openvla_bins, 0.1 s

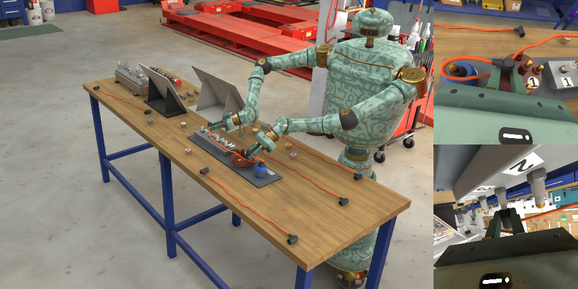R -29 -87 2109, -94 29 18, -3 47 -88, 21. L 150 52 1909, -75 66 1, -36 -43 83, 21. Base. Camera 1038, 0 -88 -48

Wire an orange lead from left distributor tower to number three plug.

129 130 129 128 128 128 26 128 128 128 128 128 128 0 128 128 128
